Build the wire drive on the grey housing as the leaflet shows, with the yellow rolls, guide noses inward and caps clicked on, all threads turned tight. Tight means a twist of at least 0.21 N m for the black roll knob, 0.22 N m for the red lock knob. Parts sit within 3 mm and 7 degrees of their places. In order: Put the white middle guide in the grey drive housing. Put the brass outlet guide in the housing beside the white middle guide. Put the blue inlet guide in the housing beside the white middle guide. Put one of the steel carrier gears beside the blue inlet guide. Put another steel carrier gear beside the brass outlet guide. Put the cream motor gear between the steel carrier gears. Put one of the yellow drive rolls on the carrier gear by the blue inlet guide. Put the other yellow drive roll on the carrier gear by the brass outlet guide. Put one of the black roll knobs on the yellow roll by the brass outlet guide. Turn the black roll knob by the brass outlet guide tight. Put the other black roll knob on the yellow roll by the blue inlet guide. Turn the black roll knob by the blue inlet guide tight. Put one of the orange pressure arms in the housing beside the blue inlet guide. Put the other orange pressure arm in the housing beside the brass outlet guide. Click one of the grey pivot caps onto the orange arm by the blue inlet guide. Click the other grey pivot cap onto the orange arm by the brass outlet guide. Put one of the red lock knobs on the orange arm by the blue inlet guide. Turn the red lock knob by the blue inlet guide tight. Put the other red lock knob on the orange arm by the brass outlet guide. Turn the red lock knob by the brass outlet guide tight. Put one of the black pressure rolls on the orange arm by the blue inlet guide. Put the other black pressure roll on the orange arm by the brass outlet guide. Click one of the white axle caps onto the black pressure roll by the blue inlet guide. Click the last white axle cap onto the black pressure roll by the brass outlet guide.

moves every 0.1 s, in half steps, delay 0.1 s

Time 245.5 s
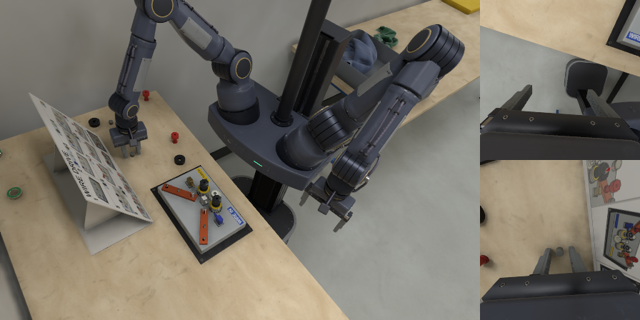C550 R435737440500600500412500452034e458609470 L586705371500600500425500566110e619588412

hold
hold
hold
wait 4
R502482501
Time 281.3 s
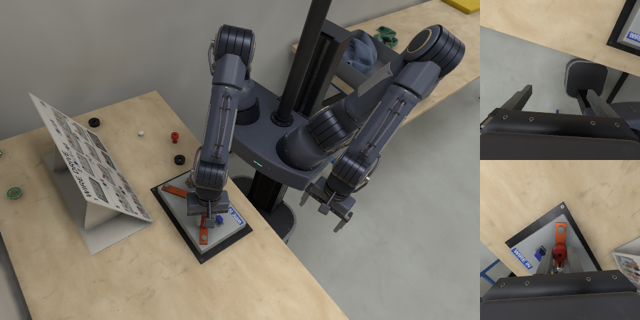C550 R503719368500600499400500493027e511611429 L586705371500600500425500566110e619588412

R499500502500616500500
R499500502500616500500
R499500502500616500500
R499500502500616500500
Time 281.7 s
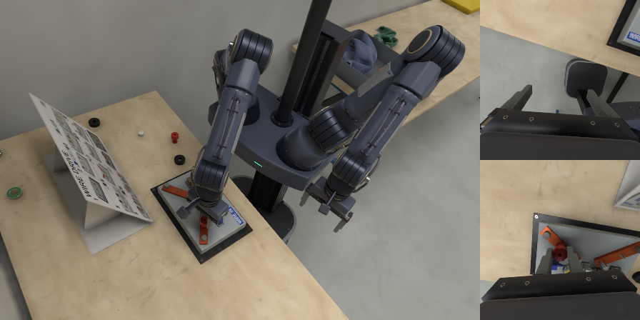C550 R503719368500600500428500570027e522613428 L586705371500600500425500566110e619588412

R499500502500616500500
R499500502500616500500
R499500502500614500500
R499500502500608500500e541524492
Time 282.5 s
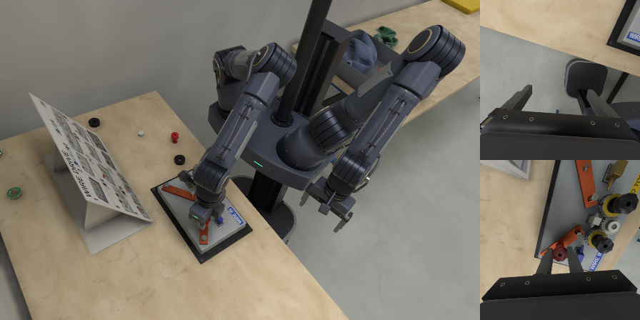C550 R503719368499600500552500586027e536619426 L586705371500600500425500566110e619588412

R499500504500500500510
R499500504500494500500
R499500502500482500500
R499500502500444500500
R499498502500406500500
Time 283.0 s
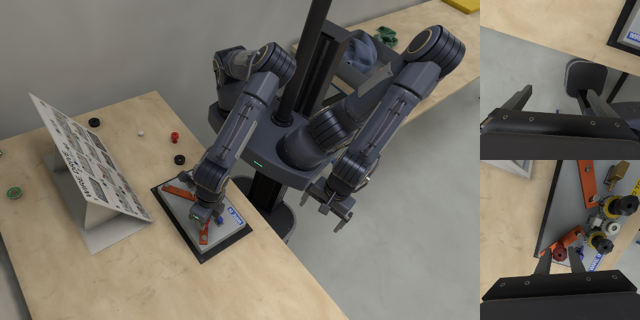C550 R503719368499600500547500588037e535618426 L586705371500600500425500566110e619588412

R499498504500386500500
R499498504500384500500
R499498502500382500500e460486504
R499498502500382500500
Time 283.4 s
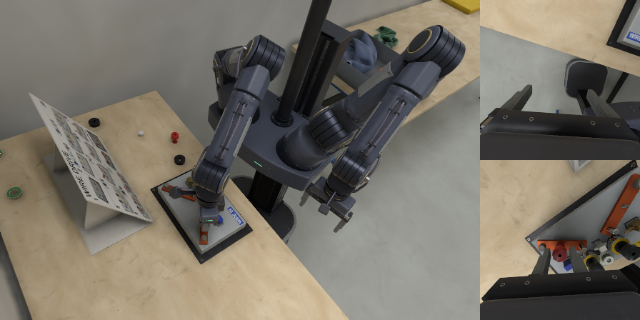C550 R503720368499600500476500597037e527615427 L586705371500600500425500566110e619588412

R501498502500382500500
R499498502500384500500
R499498502500384500500
R499498502501380498500
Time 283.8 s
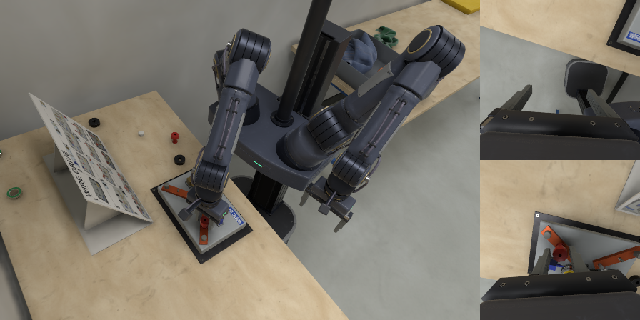C550 R503720368500600500412500548037e518612428 L586705371500600500425500566110e619588412

R501498504501382498500e458498503
R499500504500382500500
R501500502500384500500
R499498502500382500500
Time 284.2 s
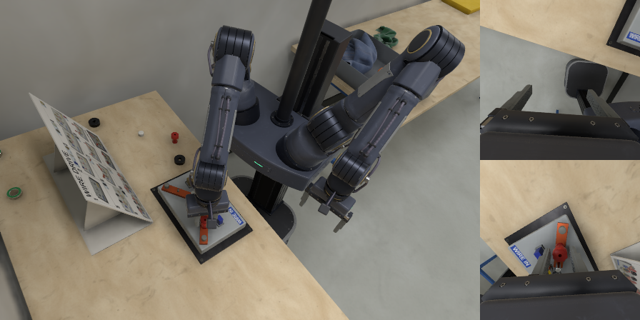C550 R503719368500600500406500467037e509611429 L586705371500600500425500566110e619588412

R499498502498384499500
R499498504498384499500
R501498504500382500500
R501498502500382500500
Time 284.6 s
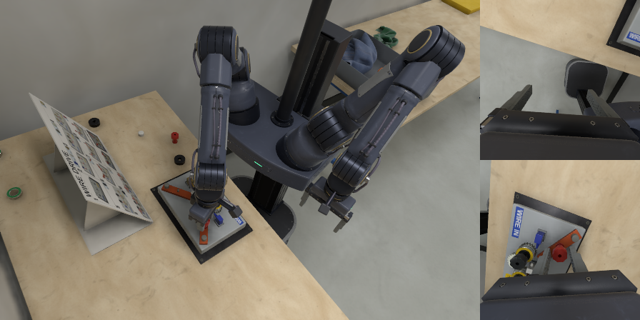C550 R503720368501600500462500407037e499612430 L586705371500600500425500566110e619588412

R499500502500382500500e465512501
R499500502500382500500
R501498504500382500500
R499498504500392500483
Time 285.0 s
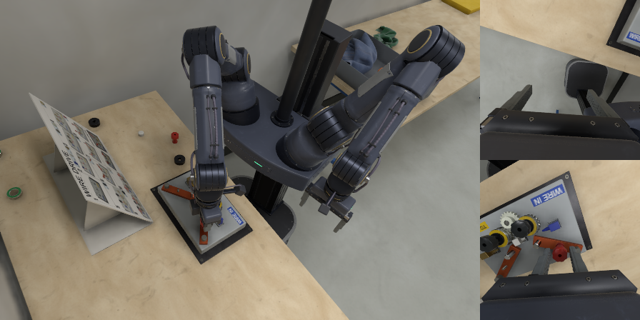C550 R503720368500600501544501410037e492615430 L586705371500600500425500566110e619588412

R499498504500436500500
R499500502500488500500
R502500501498550499500
R499500502498594499500
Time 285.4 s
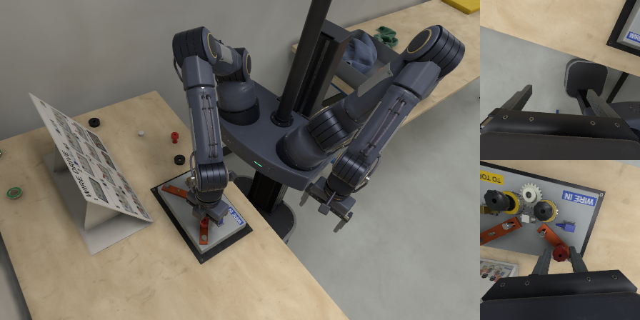C550 R503719368500600501580501440037e487617430 L586705371500600500425500566110e619588412

R501498502500614500500
R501498502500618500500e544484497
R501498502500616500500
R501498502500620500490
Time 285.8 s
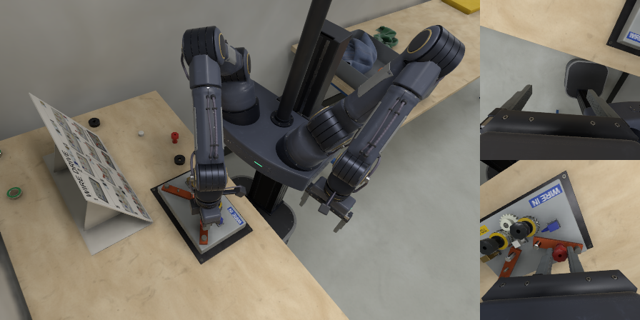C550 R503720368500600500520500402028e494614430 L586705371500600500425500566110e619588412

R501498502500616500500
R501498502500618500500
R501498502500618500500
R499498502500618500500e549496496
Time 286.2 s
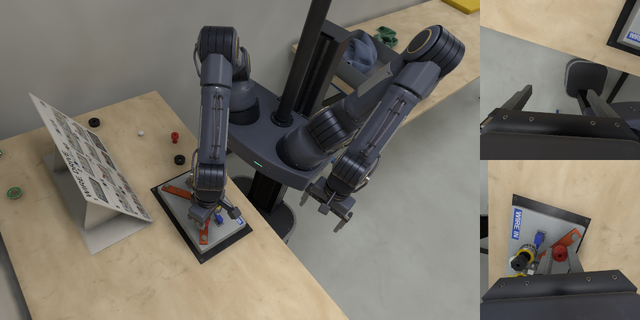C550 R503720368501600500440500420027e502612429 L586705371500600500425500566110e619588412

R499498502500618500500
R499498502500616500500
R499498502500616500500
R499498502500618500500
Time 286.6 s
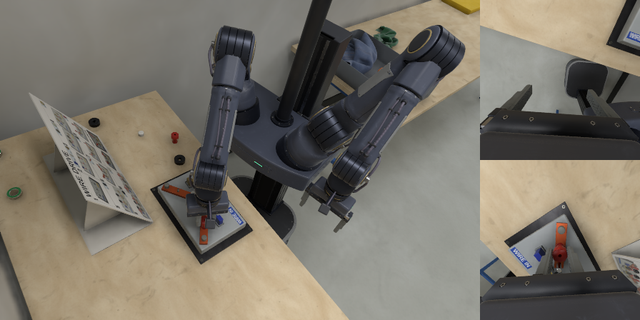C550 R503720368500600500400500491027e511611429 L586705371500600500425500566110e619588412

R499498502500620500500
R499498502500618500500
R499498502500620500500e553514493
R499498502500620500500
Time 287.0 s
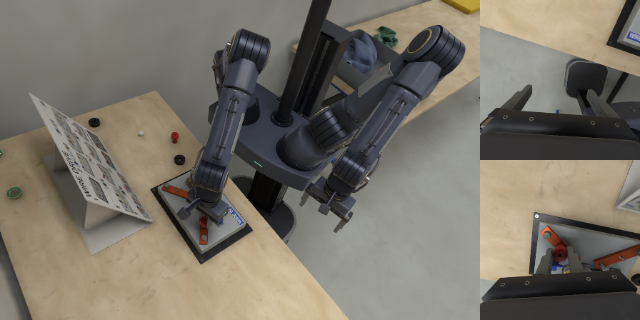C550 R503720368500600499426500568027e520613428 L586705371500600500425500566110e619588412

R499498502500620500500
R499498502500616500500
R499498502500616500500
R499498502500608500500
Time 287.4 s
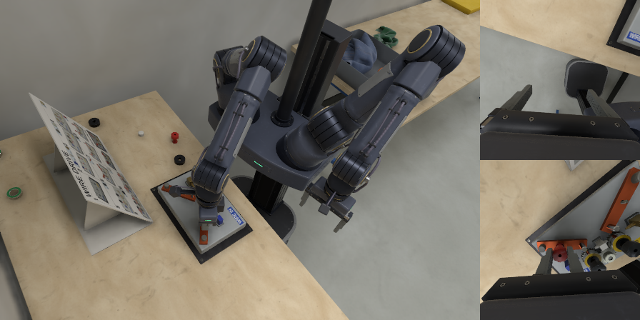C550 R503720368500600500502500600027e530616426 L586705371500600500425500566110e619588412

R499498502500570500500
R499498502500530500500
hold
hold
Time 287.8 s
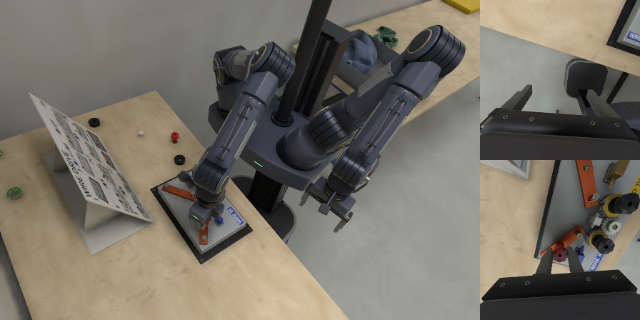C550 R503720368500600500552500585027e535618426 L586705371500600500425500566110e619588412

R499498502500494500510
R499498502500480500500
R499498502500444500500e487494501
R499498502500406500500
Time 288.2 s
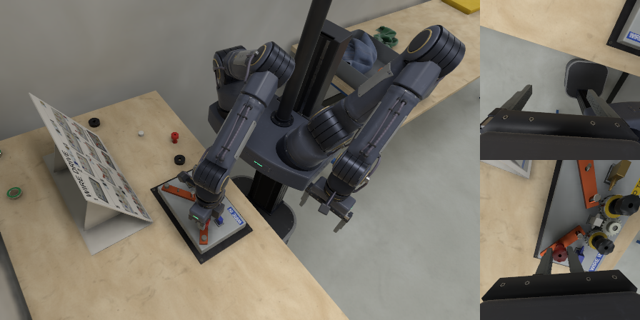C550 R503720368500600500547500588027e534618426 L586705371500600500425500566110e619588412

R499498502500384500500
R499498504500382500500
R499498504500382500500
R501498504500384500500
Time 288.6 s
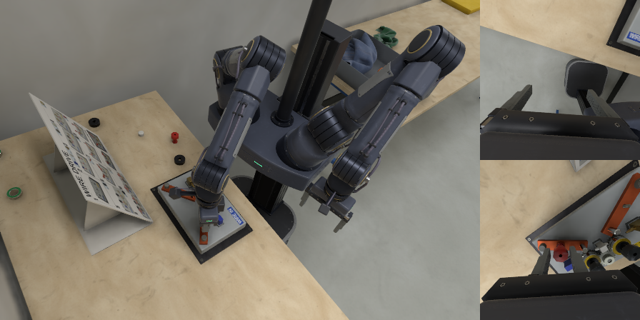C550 R503720368500600499476500597037e527615427 L586705371500600500425500566110e619588412

R501498502500382500500
R499500504500382500500e460492504
R499500502500382500500
R499498502500382500500
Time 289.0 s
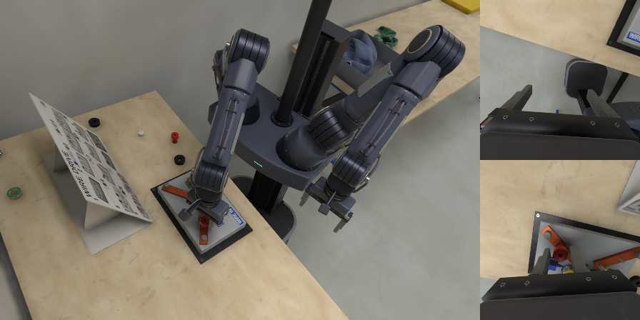C550 R503720368500600500412500548037e518612428 L586705371500600500425500566110e619588412

R499496502500382500500
R499498504500384500500
R501500504500382500500
R501500502500384500500
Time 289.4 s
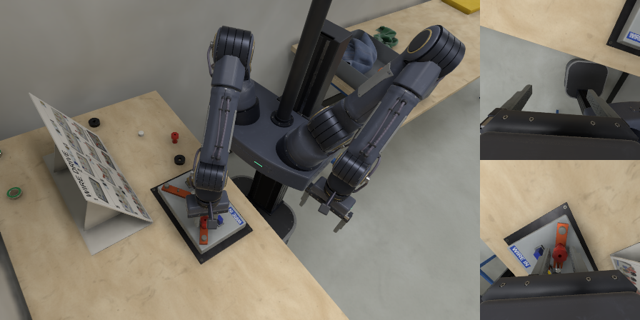C550 R503720368500600500406500466037e509612429 L586705371500600500425500566110e619588412

R501498502500380500500e460506502
R499498502500382500500
R499498504500382500500
R499498504501382498500
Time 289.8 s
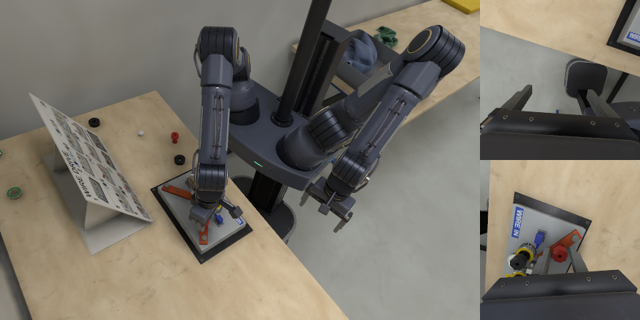C550 R503720368500600500462500408037e500613429 L586705371500600500425500566110e619588412

R499498504501382498500
R499500502498384499500
R501500502498382499500e468512502
R501498502500392500482
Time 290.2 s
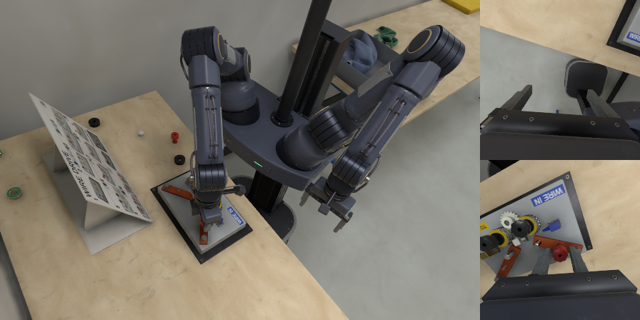C550 R503720368500600501544501410037e491615430 L586705371500600500425500566110e619588412

R499498502500434500500
R499498504500490500500
R501500504500550500500
R501498502500592500500
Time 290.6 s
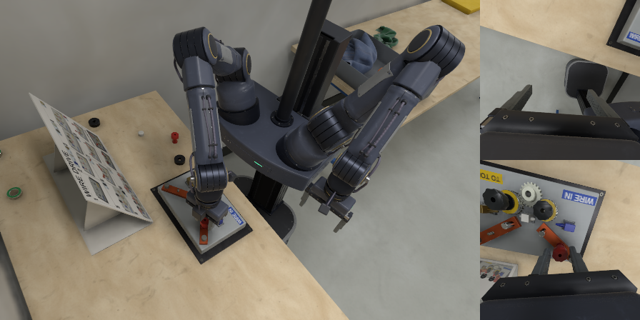C550 R503720368500600501580500440037e487617430 L586705371500600500425500566110e619588412

R499498502500614500500
R499498502500618500500
R499500502500620500500
R499500502500618500500e546488498
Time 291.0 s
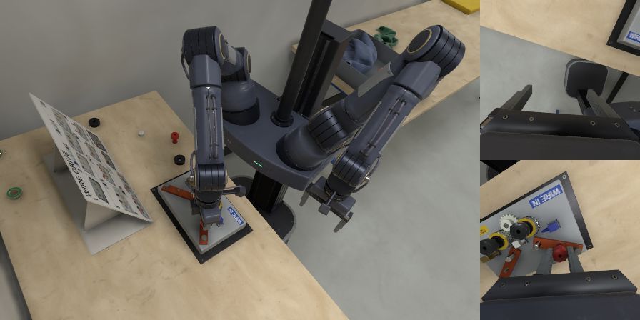C550 R503720368501600501519500402027e493614430 L586705371500600500425500566110e619588412

R499500502499618502500
R499500502499618502490
R499500502500618500500
R499500502500618500500
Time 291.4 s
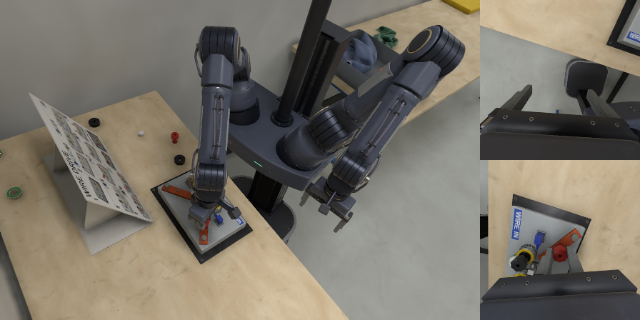C550 R503720368501600500440500420027e503612429 L586705371500600500425500566110e619588412

R499500502500616500500
R499500502500616500500
R499500502500618500500
R499500502500616500500e553506495
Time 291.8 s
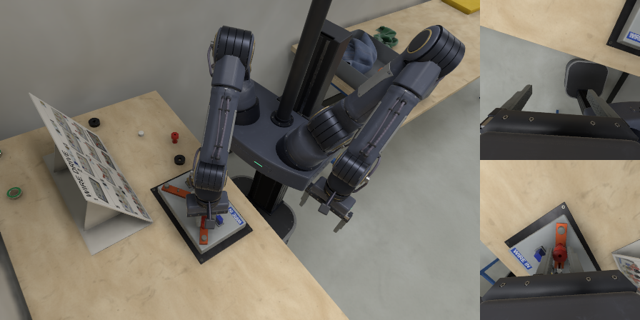C550 R503720368501600499400501492027e511612428 L586705371500600500425500566110e619588412

R499500502500616500500
R499500502500616500500
R499500502500616500500
R499500502500616500500
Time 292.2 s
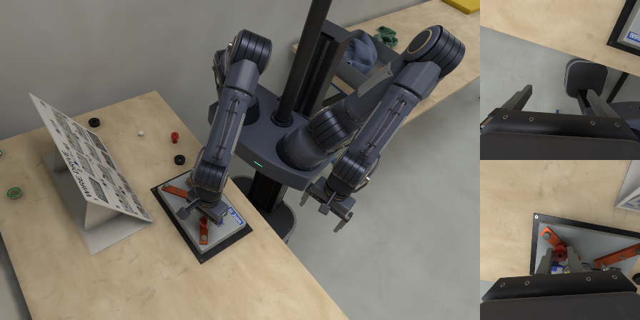C550 R503720368500600499427500569027e521613427 L586705371500600500425500566110e619588412

R501500502500616500500
R501500502500618500500
R501500502500618500500e547524494
R501500502500610500500
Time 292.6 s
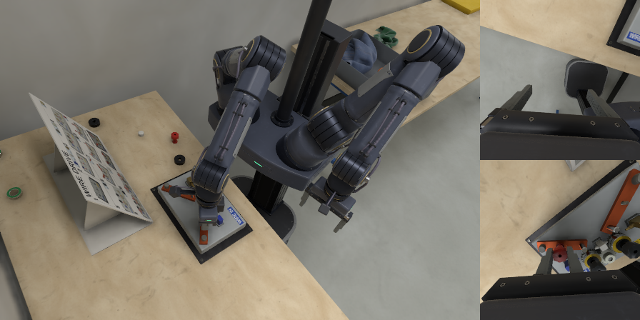C550 R503720368500600500501500600027e530616426 L586705371500600500425500566110e619588412

R501500502500568500500
R499500502500528500500
hold
hold
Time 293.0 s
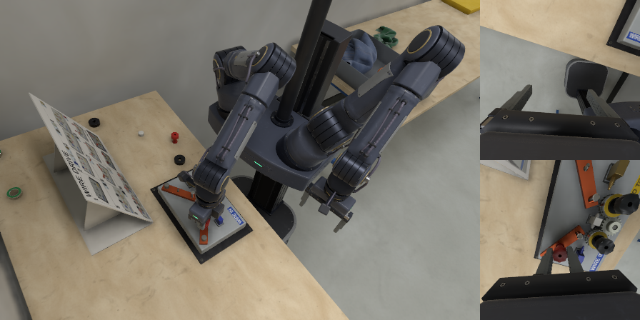C550 R503720368499600500552500585027e536619426 L586705371500600500425500566110e619588412

R499500502500492500510
R499500502500480500500
R499500502500444500500
R501500502500406500500
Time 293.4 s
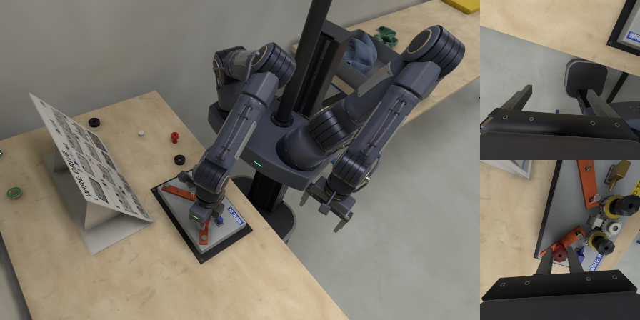C550 R503720368499600500548500588027e535619426 L586705371500600500425500566110e619588412

R499498504500384500500
R499498504500380500500e460482504
R499498502500382500500
R501498502500382500500
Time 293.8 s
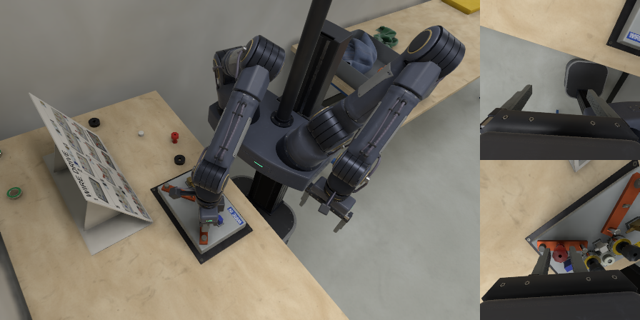C550 R503720368500600499477500597037e527615427 L586705371500600500425500566110e619588412

R499498502500382500500
R499498504500382500500
R499498502500382500500
R501498502500384500500e460496502
